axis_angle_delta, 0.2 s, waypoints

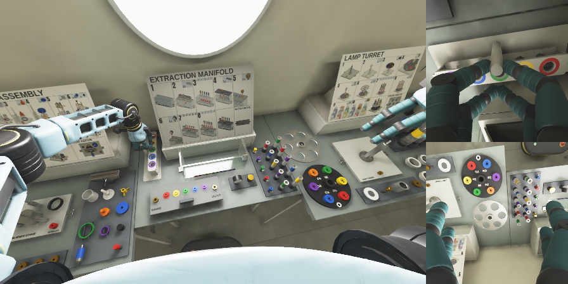R 325 -466 417, 0 0 -100, 0 100 0, 112, tips 19 -66 131, 19 66 131, -19 66 131, -19 -66 131. L 561 260 100, 0 0 -100, 100 -6 0, 9, tips 19 12 130, 19 -13 131, -19 -3 131, -19 6 130. Base. Head -5 55. Camera 126 -7 717, 57 -5 -82, -9 -100 0

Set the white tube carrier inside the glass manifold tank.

right position: 0.0 0.0 0.0; rotation: -0.36 -0.69 0.63 0.1
left position: 0.1 -0.5 0.8; rotation: 0.48 -0.87 -0.01 0.1; gripper: 0.0; thumb: 0.0 -2.4 -1.4; index: 0.0 3.6 -2.4; middle: 0.0 3.4 -2.7; ring: 0.0 -3.3 -2.5
base: 0.0 0.0 0.0
head: -0.2 -0.1
